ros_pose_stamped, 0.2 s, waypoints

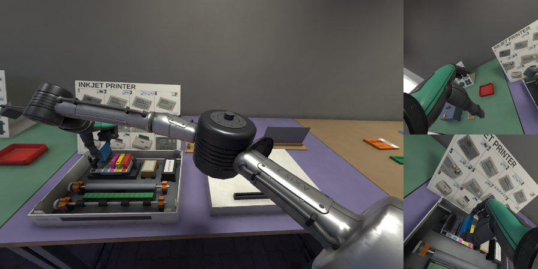R 612 137 122, 2 1 -100, 96 -29 2, 29, tips 16 16 124, 15 76 125, 6 45 63, -10 43 56, -22 41 51. L 532 395 375, 34 1 -94, -94 -1 -34, 96, tips 15 12 123, 21 -106 124, 4 -106 125, -13 -107 122, -28 -104 102. Base. Camera 171 -30 437, 77 -30 -56, -32 -94 6
right_pose: {position: {x: 0.6118, y: 0.1372, z: 0.1220}, orientation: {x: 0.802, y: 0.597, z: 0.012, w: 0.002}}
right_gripper: {position: 0.0289}
right_thumb: {thumb_x: 0.0157, thumb_y: 0.0164, thumb_z: 0.1242}
right_index: {index_x: 0.0155, index_y: 0.0756, index_z: 0.1252}
right_middle: {middle_x: 0.0063, middle_y: 0.0450, middle_z: 0.0629}
right_ring: {ring_x: -0.0098, ring_y: 0.0430, ring_z: 0.0559}
right_little: {little_x: -0.0218, little_y: 0.0414, little_z: 0.0513}
left_pose: {position: {x: 0.5318, y: 0.3947, z: 0.3745}, orientation: {x: -0.701, y: 0.692, z: -0.118, w: 0.124}}
left_gripper: {position: 0.0960}
left_thumb: {thumb_x: 0.0151, thumb_y: 0.0120, thumb_z: 0.1231}
left_index: {index_x: 0.0211, index_y: -0.1057, index_z: 0.1242}
left_middle: {middle_x: 0.0040, middle_y: -0.1062, middle_z: 0.1253}
left_ring: {ring_x: -0.0125, ring_y: -0.1069, ring_z: 0.1216}
left_little: {little_x: -0.0281, little_y: -0.1044, little_z: 0.1022}
base: {forward: 0.0000, left: 0.0000, turn_left: 0.000}

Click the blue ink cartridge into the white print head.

right_pose: {position: {x: 0.6115, y: 0.1364, z: 0.1175}, orientation: {x: 0.802, y: 0.597, z: 0.012, w: 0.002}}
right_gripper: {position: 0.0134}
right_thumb: {thumb_x: 0.0161, thumb_y: 0.0364, thumb_z: 0.1202}
right_index: {index_x: 0.0173, index_y: 0.0561, index_z: 0.1213}
right_middle: {middle_x: 0.0063, middle_y: 0.0445, middle_z: 0.0636}
right_ring: {ring_x: -0.0100, ring_y: 0.0424, ring_z: 0.0561}
right_little: {little_x: -0.0209, little_y: 0.0402, little_z: 0.0527}
left_pose: {position: {x: 0.5318, y: 0.3946, z: 0.3747}, orientation: {x: -0.701, y: 0.693, z: -0.120, w: 0.121}}
base: {forward: 0.0001, left: 0.0003, turn_left: -0.001}
